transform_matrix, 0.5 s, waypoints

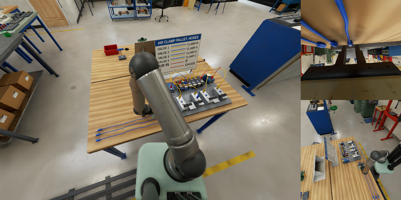R 387 41 28, 25 -81 -53, 96 30 0, 24. Base. Head 0 55. Camera 5 150 714, 58 0 -82, 0 -100 0
matrix: -0.159 0.955 0.250 0.387 0.501 0.296 -0.813 0.041 -0.851 -0.004 -0.526 0.028; gripper: 0.024
base: 0.000 0.000 0.000
head: 0.001 0.958

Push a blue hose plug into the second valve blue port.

matrix: -0.159 0.955 0.249 0.387 0.503 0.296 -0.812 0.041 -0.849 -0.004 -0.528 0.018; gripper: 0.000
